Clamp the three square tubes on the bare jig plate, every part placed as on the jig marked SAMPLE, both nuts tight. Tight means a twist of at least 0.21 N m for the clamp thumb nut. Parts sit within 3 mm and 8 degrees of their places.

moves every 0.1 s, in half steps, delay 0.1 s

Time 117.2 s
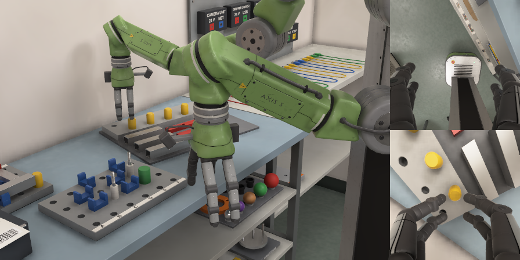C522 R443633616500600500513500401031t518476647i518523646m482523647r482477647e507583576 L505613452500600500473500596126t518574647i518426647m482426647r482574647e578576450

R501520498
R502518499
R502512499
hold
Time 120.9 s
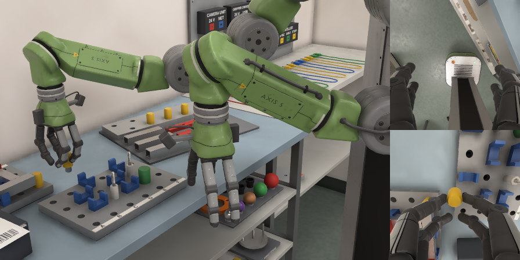C522 R416625514501600500586500449021t518482647i518518647m482512645r482488645e491573531 L505613452500600500473500596126t518574647i518426647m482426647r482574647e578576450

R482522420499480502500t500505498i500493498m500500499r500501500
R487528443499486502500t500504498i500494498m500502500r500498500
R494534469498492501500t500503499m500503501r500497501
R499528488i500495498m500503501
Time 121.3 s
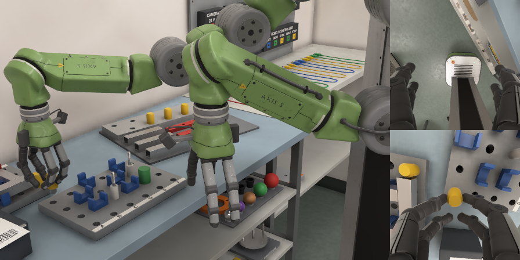C522 R413631501501600500591499459021t518482647i518518647m482513645r482488645e486567524 L505613452500600500473500596126t518574647i518426647m482426647r482574647e578576450

R500512500499498502500t500506498i500491497m500498499r500502499
Rt500509497i500488496m500494498r500506498
R503498503
Rt500509497i500487496m500495499r500505499
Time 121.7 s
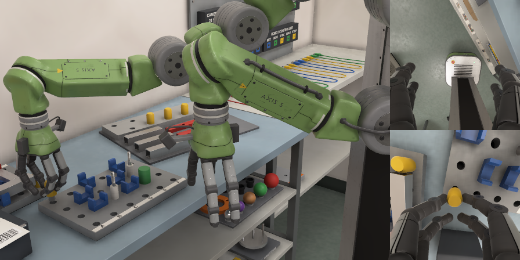C522 R412633501500600500592500460020t518482647i518518647m482509644r482491644e486568524 L505613452500600500473500596126t518574647i518426647m482426647r482574647e578576450

Rt500508497i500489496m500499499r500501499
R503500503t500506498i500491497m500502501r500498501
R503502503t500505499i500493498m500504502r500496502
R503502503t500504499i500494498m500505502r500495502
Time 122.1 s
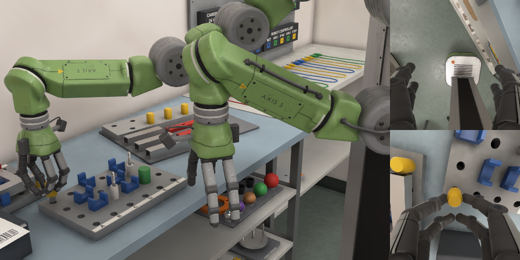C522 R412634501500600500592500460020t518482647i518518647m482509644r482491644e487568524 L505613452500600500473500596126t518574647i518426647m482426647r482574647e578576450

R504504501i500495498m500504501r500495501
R504508501t500504499i500496499m500504501
R502514499t500503499
R502522499
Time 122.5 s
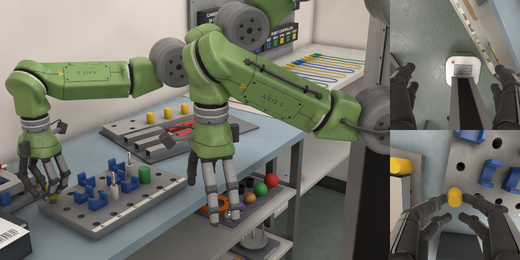C522 R413636501500600500592500460021t518481647i518519647m482514646r482486645e486568524 L505613452500600500473500596126t518574647i518426647m482426647r482574647e578576450

R504522501t500504498i500493498m500499499r500501500
Rt500505498i500492498m500498499r500502500
Rt500506498i500491497m500496499r500503499
R502500501t500509497i500487495m500493497r500507497
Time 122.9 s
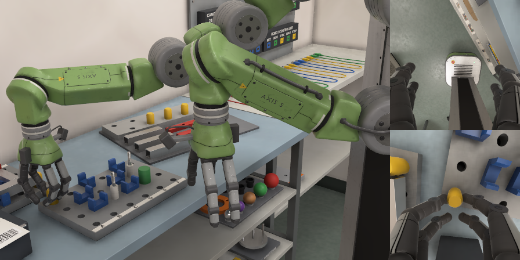C522 R413639501500600500592500460020t518482647i518518647m482513645r482487645e486568524 L505613452500600500473500596126t518574647i518426647m482426647r482574647e578576450

Rt500510497i500485495m500492497r500508497
Rt500509497i500486495m500495498r500505498
Rt500504499i500493498m500500501r500500501
Rt500499500i500500501m500503501r500496501
Ri500501500m500504501r500496501
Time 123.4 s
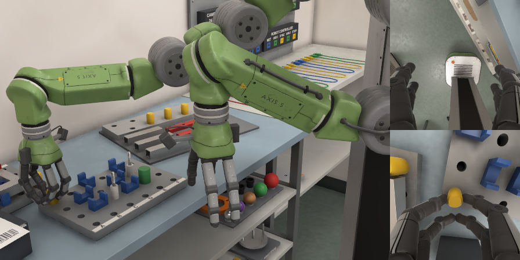C522 R413639501500600500592500460020t518482647i518518647m482508644r482492644e486568524 L505613452500600500473500596126t518574647i518426647m482426647r482574647e578576450

Rt500498500i500502500m500505501r500495501
Rt500498500m500505501r500496501
Rt500497499i500503499m500504500r500496500
Rt500494500i500506500m500510501r500490501
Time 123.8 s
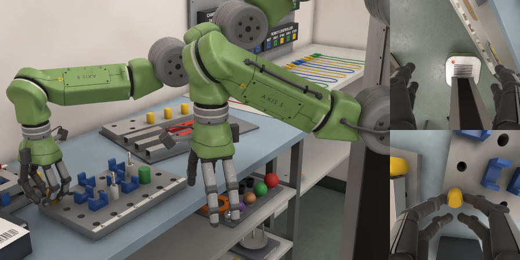C522 R413639501500600500592500460025t518480647i518521647m482513645r482487645e486568524 L505613452500600500473500596126t518574647i518426647m482426647r482574647e578576450

Ri500505500m500510502r500490502
Rt500497500i500503500m500509502r500491502
Rm500506501r500494501
R504490501
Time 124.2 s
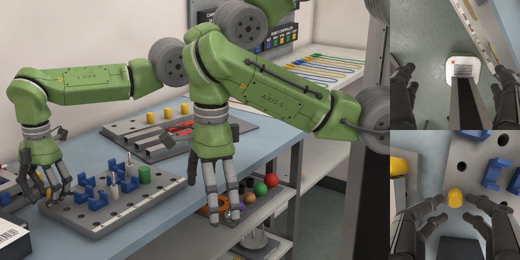C522 R413639501500600500592500460035t518474647i518525647m482523646r482477646e486568524 L505613452500600500473500596126t518574647i518426647m482426647r482574647e578576450

R502476501
R505462505500502500500
R508452512500504500500
R515454531500508500500
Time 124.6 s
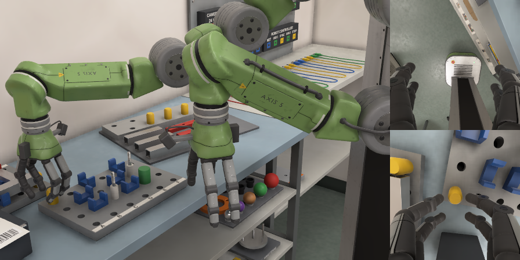C522 R413633502500600500591500459035t518475647i518525647m482525646r482475646e488570525 L505613452500600500473500596126t518574647i518426647m482426647r482574647e578576450

R522464558500512500500
R529476583499518498500
R532486597501522498500
R537494606501524498500
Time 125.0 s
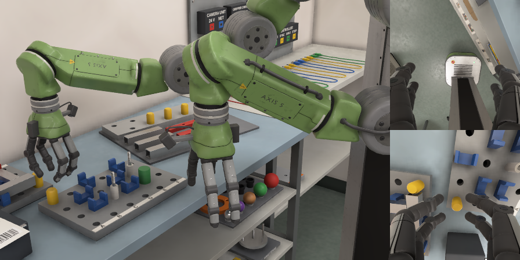C522 R417626515499600499586500450035t518475647i518525647m482525646r482475646e494577533 L505613452500600500473500596126t518574647i518426647m482426647r482574647e578576450

R540498609501526498500
R539500612501526498500
R539500612501526498500
R539500614502526499500
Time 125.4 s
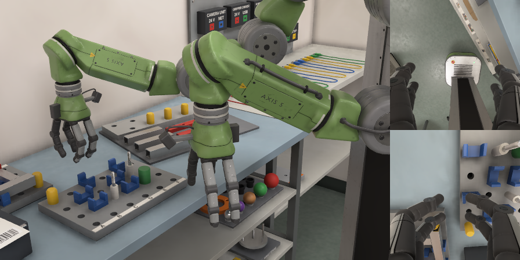C522 R425626538499600499575500434035t518475647i518525647m482525646r482475646e502583544 L505613452500600500473500596126t518574647i518426647m482426647r482574647e578576450

R539500614502526499500
R541500613501526498500
R541500611499526498500
R539500612501526498500
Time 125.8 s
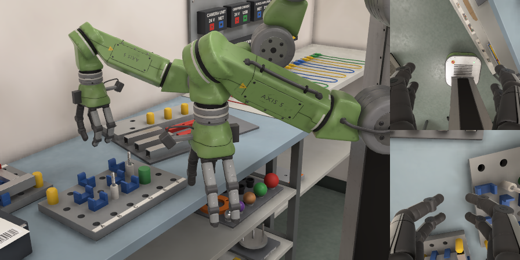C522 R434626562499600499561500421035t518475647i518525647m482525646r482475646e508586553 L505613452500600500473500596126t518574647i518426647m482426647r482574647e578576450

R538500610502526499500
R540500609502526499500
R538498610502526499500
R538498610502526499500
